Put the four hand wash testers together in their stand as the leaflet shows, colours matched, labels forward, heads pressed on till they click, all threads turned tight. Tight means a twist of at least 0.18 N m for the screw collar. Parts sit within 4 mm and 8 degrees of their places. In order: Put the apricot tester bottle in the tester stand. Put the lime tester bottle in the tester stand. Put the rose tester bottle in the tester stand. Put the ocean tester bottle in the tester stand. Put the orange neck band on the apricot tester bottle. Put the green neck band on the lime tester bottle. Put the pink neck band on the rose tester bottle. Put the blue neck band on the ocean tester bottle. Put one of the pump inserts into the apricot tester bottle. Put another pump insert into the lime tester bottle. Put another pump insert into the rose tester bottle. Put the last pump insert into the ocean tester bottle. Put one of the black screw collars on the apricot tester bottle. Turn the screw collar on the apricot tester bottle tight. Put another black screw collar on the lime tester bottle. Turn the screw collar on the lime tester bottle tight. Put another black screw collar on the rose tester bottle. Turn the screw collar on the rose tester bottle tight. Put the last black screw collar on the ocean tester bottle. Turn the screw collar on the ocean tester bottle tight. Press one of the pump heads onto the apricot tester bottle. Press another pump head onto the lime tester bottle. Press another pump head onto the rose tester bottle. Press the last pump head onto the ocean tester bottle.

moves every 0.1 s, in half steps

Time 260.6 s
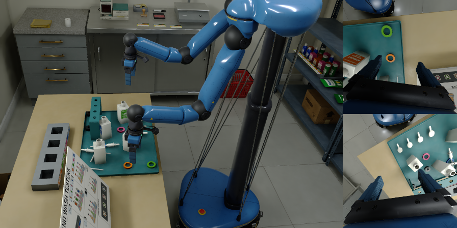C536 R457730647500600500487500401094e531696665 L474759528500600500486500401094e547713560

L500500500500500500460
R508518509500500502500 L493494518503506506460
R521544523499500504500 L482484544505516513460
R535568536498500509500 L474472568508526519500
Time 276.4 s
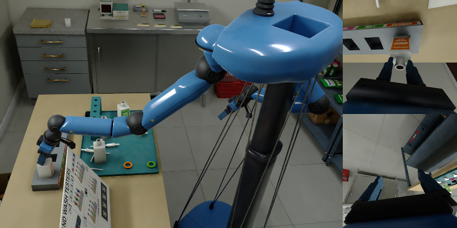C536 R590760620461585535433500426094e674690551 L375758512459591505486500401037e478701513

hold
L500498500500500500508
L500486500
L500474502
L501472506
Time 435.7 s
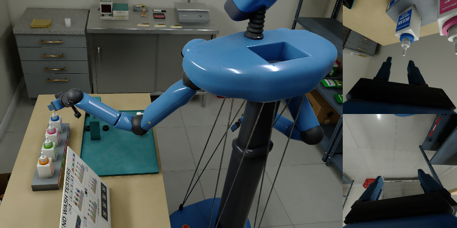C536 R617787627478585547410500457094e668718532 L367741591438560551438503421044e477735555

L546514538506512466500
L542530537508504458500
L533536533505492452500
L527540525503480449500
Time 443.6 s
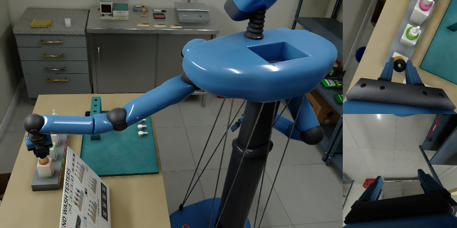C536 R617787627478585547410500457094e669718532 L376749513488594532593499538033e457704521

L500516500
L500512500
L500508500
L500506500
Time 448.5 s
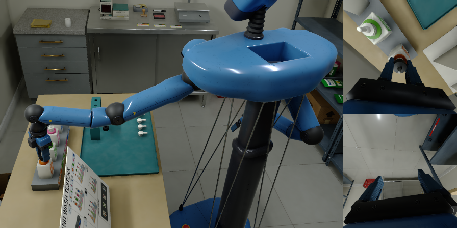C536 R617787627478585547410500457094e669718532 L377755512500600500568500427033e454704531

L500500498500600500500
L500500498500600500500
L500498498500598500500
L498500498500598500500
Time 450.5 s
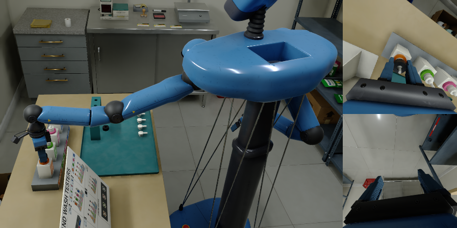C536 R617787627478585547410500457094e669718532 L376755512500600499455501589033e453702531

L500500500502498500512
hold
hold
hold
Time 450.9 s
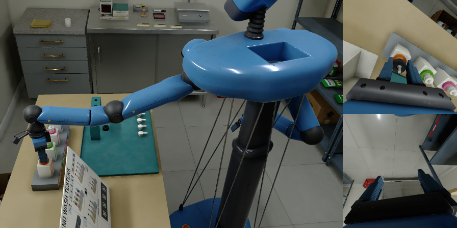C536 R617787627478585547410500457094e669718532 L376755511500600500454500589044e453701530

hold
L500498500
L500498500500494500500
L500498500500456502500
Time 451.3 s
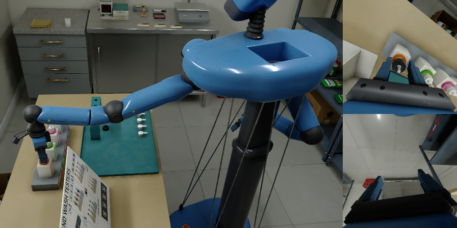C536 R617787627478585547410500457094e669718532 L376755512500600500452500588045e453701530

L500500500500416502500
L502500500500400500500
L502498500500398500500
L500498500500396500500
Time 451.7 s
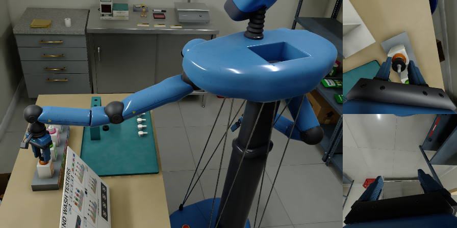C536 R617787627478585547410500457094e669718532 L376755511499600500407500536045e454702530

L500500500500396500500
L500498500498398500500
L500498500498398502500
L502498500500396502500
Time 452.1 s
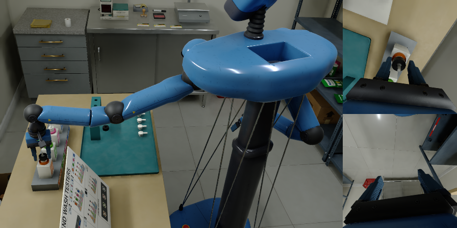C536 R617787627478585547410500457094e669718532 L376755511499600498409498458045e454703531

L502500500500396500500
L500500500500398500500
L500498502500398502500
L502498500500396502500
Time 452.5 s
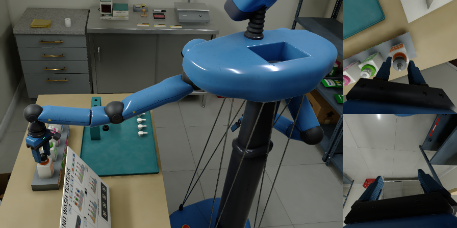C536 R617787627478585547410500457094e669718532 L376754511500600498467498406045e454703531

L502500500500396500500
L502500500500396500500
L500498502500398502500
L500498500500398502500
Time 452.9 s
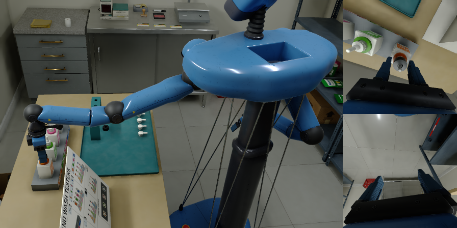C536 R617787627478585547410500457094e669718532 L376754511500600498536498407045e454702531

L500498500500396502500
L500498500500396502500
L502500500500398500500
L502500500500398500500
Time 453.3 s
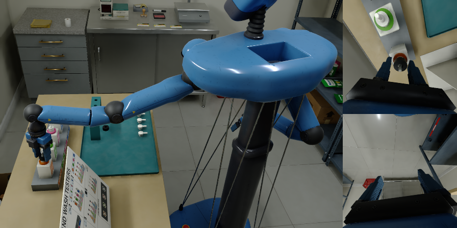C536 R617787627478585547410500457094e669718532 L376754512501600499595499469045e453702531

L500498500500396502500
L500498500500396502500
L502498500500396502500
L502498502500396500500
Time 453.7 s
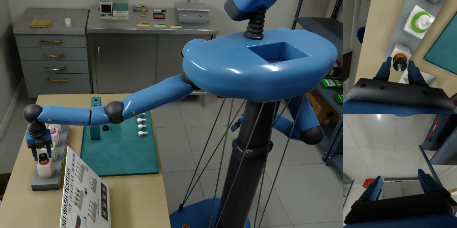C536 R617787627478585547410500457094e669718532 L376754511500600499588500547045e454702531

L500500502500404500500
L500500500500442502500
L500500500
L500498500500498500500
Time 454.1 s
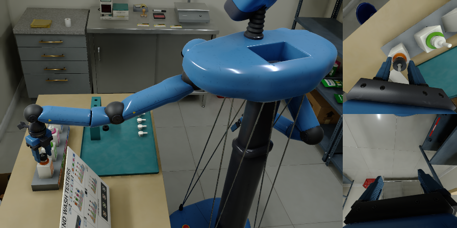C536 R617787627478585547410500457094e669718532 L376754512500600500558500582045e454703531

hold
L500500500500500500460
L500500500500500500460
L500500500500500500460
hold
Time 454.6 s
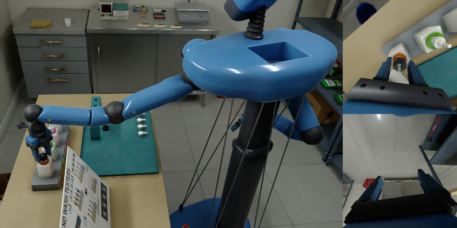C536 R617787627478585547410500457094e669718532 L376754512500600500558500582039e454702531

L500498500500500500461
hold
L500498500500508500500
L502500500500544500500
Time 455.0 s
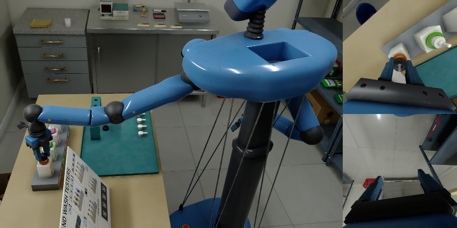C536 R617787627478585547410500457094e669718532 L376754512500600500560500580032e454702531

L502500500500584500500
L500500500500600500500
L500500500500602500500
L500500500500604500500
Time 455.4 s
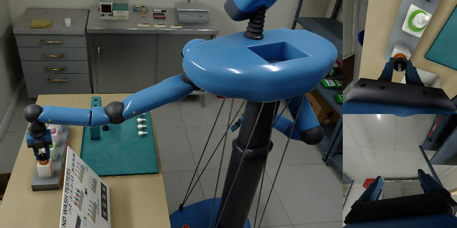C536 R617787627478585547410500457094e669718532 L376754512500600500595500532032e454703531

L500500500500604500500
L500500500500604500500
L500500500500604500500
L500500500500602500500
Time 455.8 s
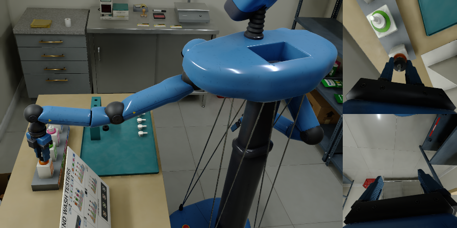C536 R617787627478585547410500457094e669718532 L376754512500600500584500445032e454703531

L500500500500604500500
L500500500500604500500
L500500500500604500500
L500500500500602500500
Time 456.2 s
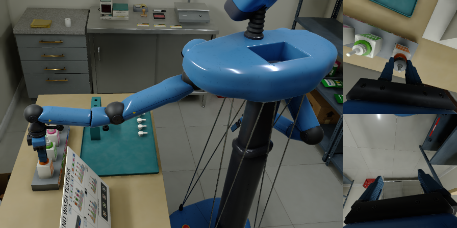C536 R617787627478585547410500457094e669718532 L376754511500600500519500402032e454703530

L500500500500602500500
L500500502500604500500
L500500502500604500500
L500500502500604500500
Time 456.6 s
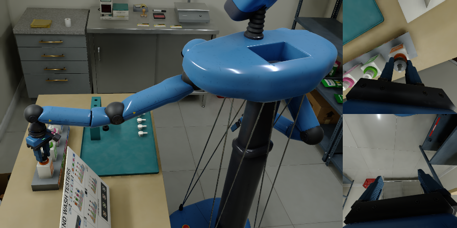C536 R617787627478585547410500457094e669718532 L376754512500600500443500418032e454703531

L500500500500604500500
L500500500500604500500
L500500500500602498500
L500500502500602498500
